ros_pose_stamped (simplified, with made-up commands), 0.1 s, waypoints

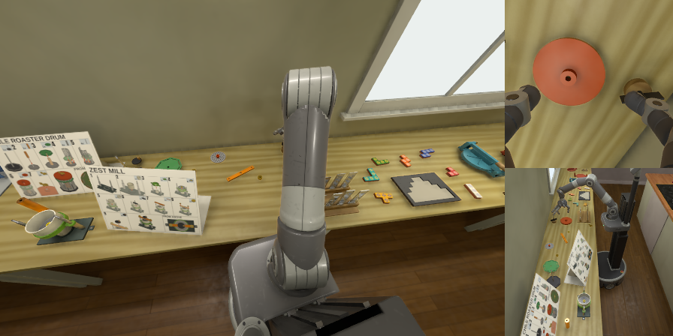R 599 -258 173, 0 -2 -100, 98 18 -1, 94, tips 0 -66 176, 30 124 157, 0 51 178, -30 125 157. Base. Head -16 52. Camera 12 135 826, 60 -17 -78, -28 -96 0
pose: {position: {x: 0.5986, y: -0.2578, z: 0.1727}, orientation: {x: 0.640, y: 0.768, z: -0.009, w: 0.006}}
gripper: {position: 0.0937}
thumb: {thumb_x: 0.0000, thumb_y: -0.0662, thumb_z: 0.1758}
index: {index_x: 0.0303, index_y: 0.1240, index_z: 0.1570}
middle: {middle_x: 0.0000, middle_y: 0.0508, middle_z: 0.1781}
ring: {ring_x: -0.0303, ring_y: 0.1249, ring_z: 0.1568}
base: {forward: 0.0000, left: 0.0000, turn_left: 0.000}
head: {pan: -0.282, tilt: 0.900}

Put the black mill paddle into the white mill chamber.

pose: {position: {x: 0.6538, y: -0.2770, z: 0.1631}, orientation: {x: 0.393, y: 0.920, z: -0.009, w: 0.015}}
gripper: {position: 0.0611}
thumb: {thumb_x: 0.0000, thumb_y: -0.0511, thumb_z: 0.1760}
index: {index_x: 0.0303, index_y: 0.1243, index_z: 0.1567}
middle: {middle_x: 0.0000, middle_y: 0.0315, middle_z: 0.1781}
ring: {ring_x: -0.0303, ring_y: 0.1246, ring_z: 0.1564}
base: {forward: -0.0002, left: 0.0000, turn_left: 0.001}
head: {pan: -0.280, tilt: 0.899}
